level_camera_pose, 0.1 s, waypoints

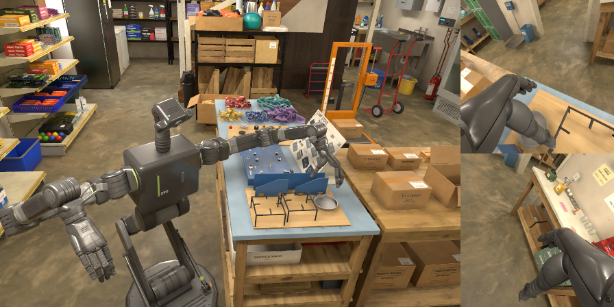R -346 718 636, 0 100 0, 75 0 -67, 96, tips 15 -12 123, 21 106 124, 4 106 125, -13 107 122, -28 104 102. L 443 774 1164, -19 95 -23, -85 -5 52, 96, tips 15 12 123, 21 -106 124, 4 -106 125, -13 -107 122, -28 -104 102. Base. Camera 962, 2 49 87, 100 -3 0
R414680409500600500575500433096t500500500i500500500m500500500r500500500l500500500 L611694541481595477415495552096t500500500i500500500m500500500r500500500l500500500 B500500500

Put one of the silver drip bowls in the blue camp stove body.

L620692532488599489411495545096
